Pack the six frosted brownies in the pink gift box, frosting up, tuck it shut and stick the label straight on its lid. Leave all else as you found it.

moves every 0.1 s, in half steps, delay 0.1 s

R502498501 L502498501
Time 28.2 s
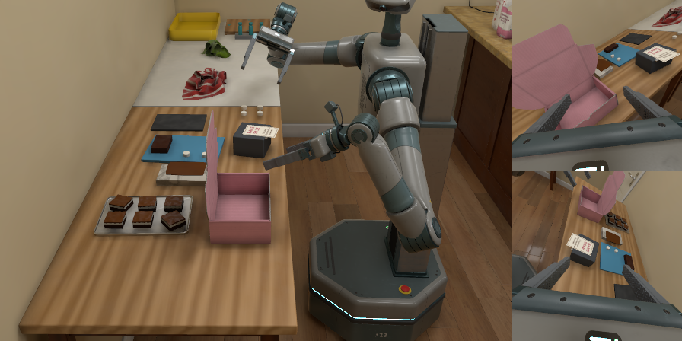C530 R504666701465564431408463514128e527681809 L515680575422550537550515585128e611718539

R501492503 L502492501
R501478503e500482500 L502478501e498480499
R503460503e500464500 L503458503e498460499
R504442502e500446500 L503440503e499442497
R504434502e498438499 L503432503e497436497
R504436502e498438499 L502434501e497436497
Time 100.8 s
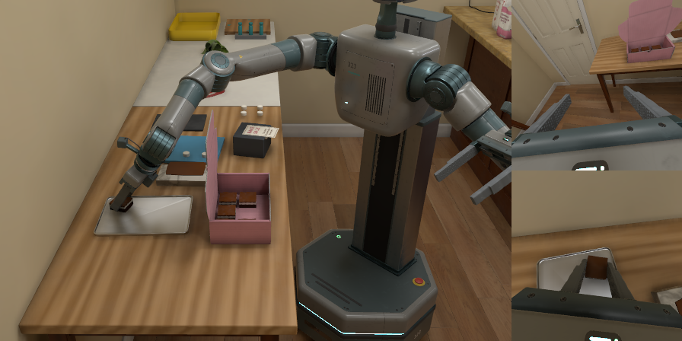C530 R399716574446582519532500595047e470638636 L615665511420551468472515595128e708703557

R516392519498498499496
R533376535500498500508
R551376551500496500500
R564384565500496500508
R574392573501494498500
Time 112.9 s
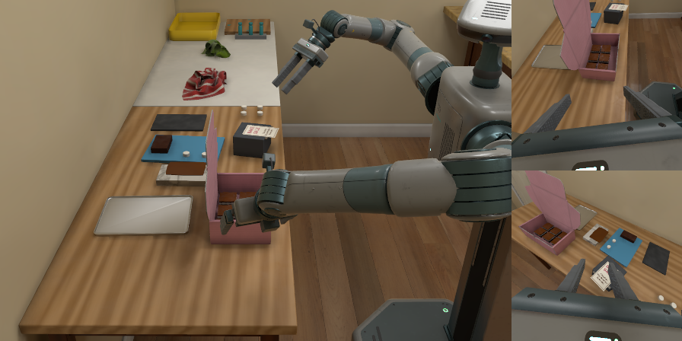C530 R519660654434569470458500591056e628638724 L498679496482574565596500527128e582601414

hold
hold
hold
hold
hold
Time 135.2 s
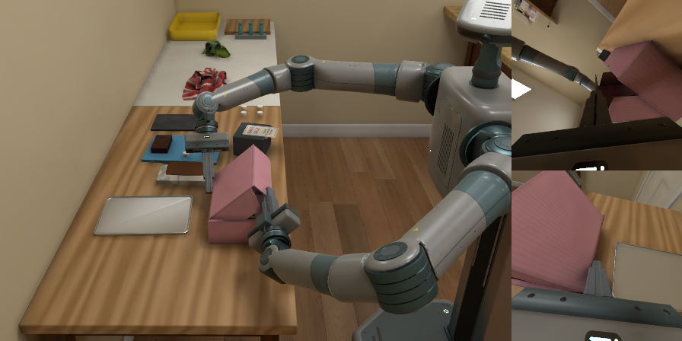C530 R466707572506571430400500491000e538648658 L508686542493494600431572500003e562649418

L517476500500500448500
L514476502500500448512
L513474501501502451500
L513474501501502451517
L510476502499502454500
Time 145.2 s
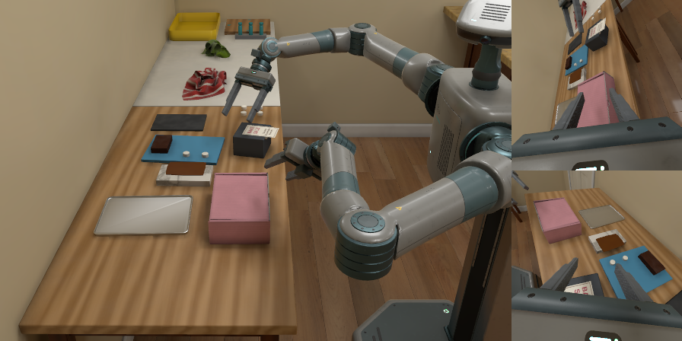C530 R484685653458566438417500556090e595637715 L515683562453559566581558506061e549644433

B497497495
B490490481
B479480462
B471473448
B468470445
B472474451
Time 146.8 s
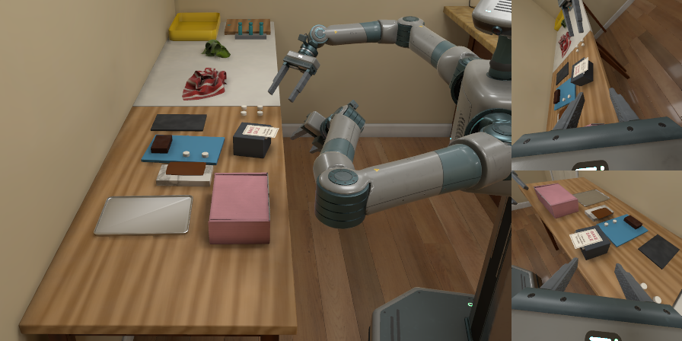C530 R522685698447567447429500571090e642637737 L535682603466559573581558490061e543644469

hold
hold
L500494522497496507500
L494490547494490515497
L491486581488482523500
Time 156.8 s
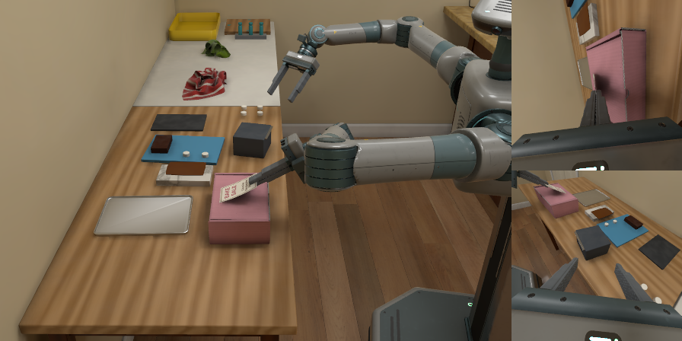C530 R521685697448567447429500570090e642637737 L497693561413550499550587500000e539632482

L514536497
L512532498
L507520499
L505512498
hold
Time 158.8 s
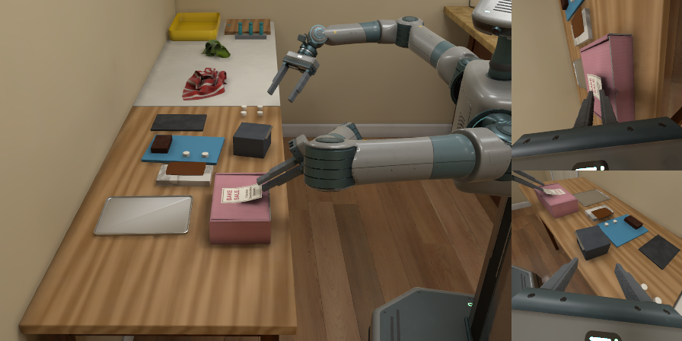C530 R521685697448567447429500570090e642637737 L503693561416554499554584501014e538633483

L417488497500500483500
L405496496e506492485
L402504497e502502496
L406510496e499510497
L426522496e496522505
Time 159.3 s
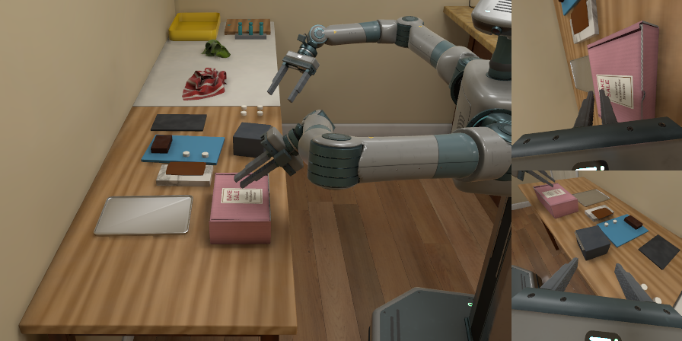C530 R521685697448567447429500570090e642637737 L486691561422562499562578501014e540628479

L448534496e494526509
L473540498
L488540497
L498528499
L501512498
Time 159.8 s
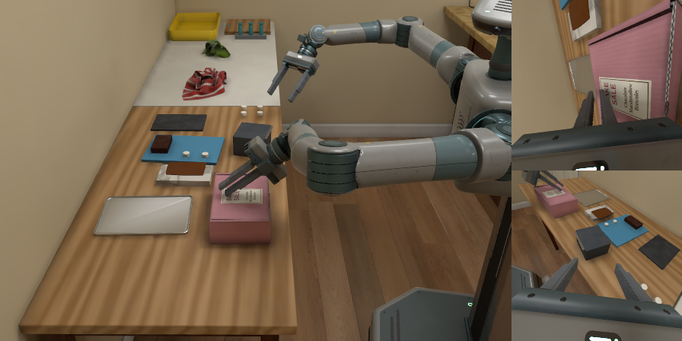C530 R521685697448567447429500570090e642637737 L477698561422562499562578501014e540632480

L503494499
L507484499
L522478498
L538478498
L553488498
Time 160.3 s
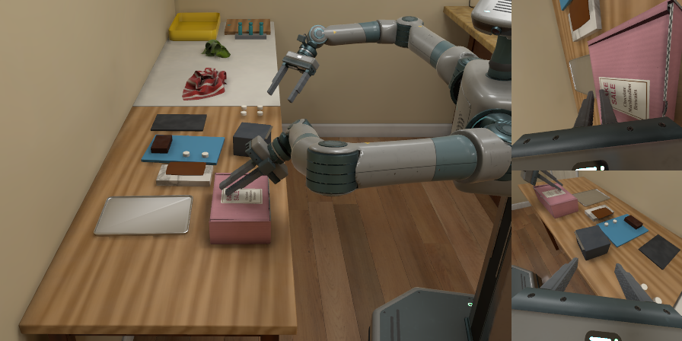C530 R521685697448567447429500570090e642637737 L478697561421562499562579501014e540633480

L553502498
L539518499
L524528499e496514505
L512524498
L505512498
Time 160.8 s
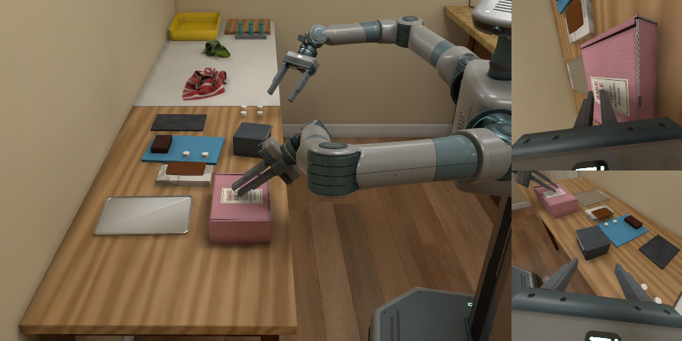C530 R521685697448567447429500570090e642637737 L486699561421562499562579501014e540633479

L505494498
L510484497
L524478499
L538478498
L550488499
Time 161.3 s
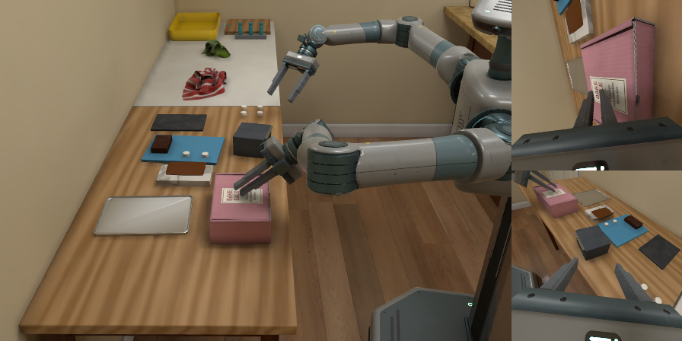C530 R521685697448567447429500570090e642637737 L488697561421562499562579501014e540632479

L553502498
L542518498
L524528499
L510524497
hold
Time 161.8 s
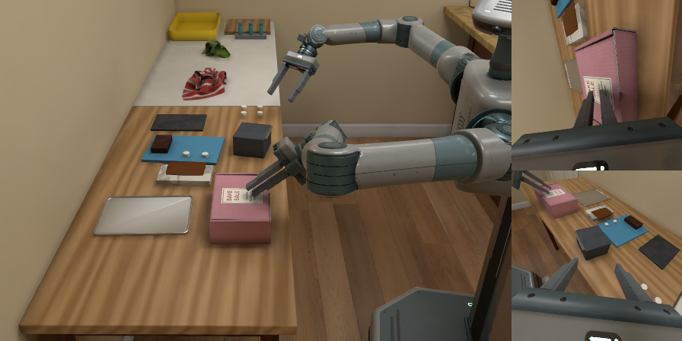C530 R521685697448567447429500570090e642637737 L496699561421562499562579501014e539634480

hold
hold
hold
L505484498e501482503
L510458497501500498513
L522424489
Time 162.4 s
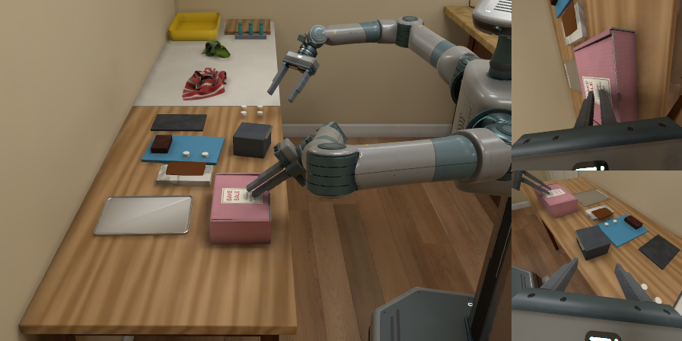C530 R521685697448567447429500570090e642637737 L496699561421561499561579501016e539634480

L534400479500500496524
L545392464500500494500
L555394451500500489526e537426446
L561404441501500487500e545430438
L562412437501500487513
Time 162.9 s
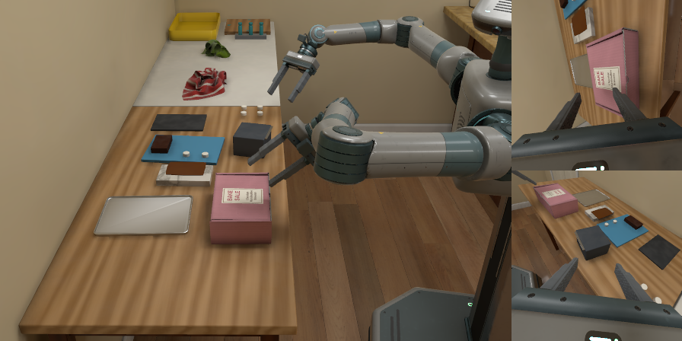C530 R521685697448567447429500570090e642637737 L504680555424565499565576501077e543622474

L558428444500500489500
L547442454499500491500
L529464471
hold
L505494493
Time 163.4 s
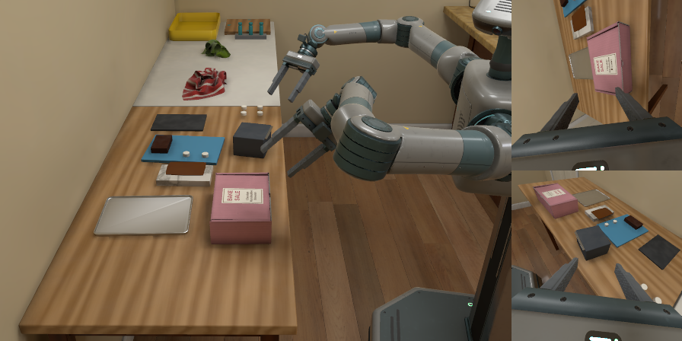C530 R521685697448567447429500570090e642637737 L513667546428569500569572500090e552612463

hold
hold
hold
hold
hold
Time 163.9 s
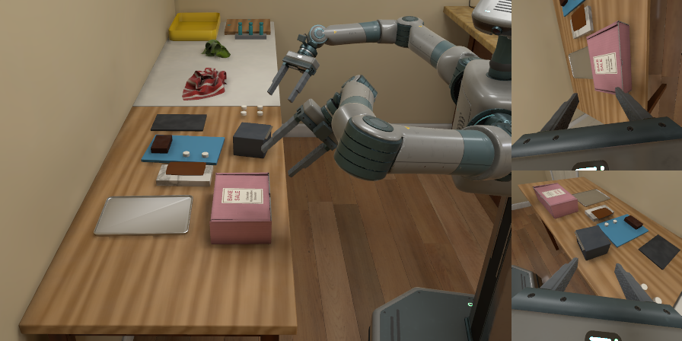C530 R521685697448567447429500570090e642637737 L513667546428569499569572500090e552612462

hold
hold
hold
hold
hold
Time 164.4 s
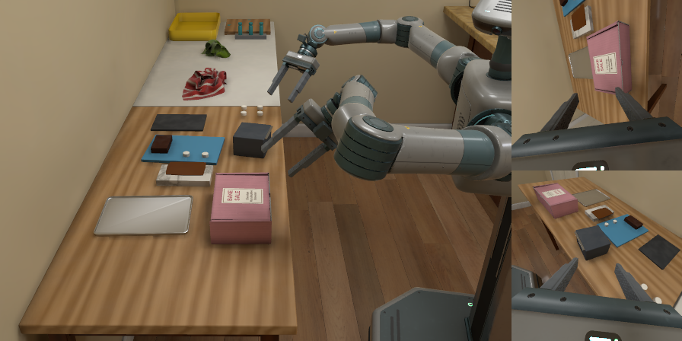C530 R521685697448567447429500570090e642637737 L513667546428569499569572500090e552612462

done
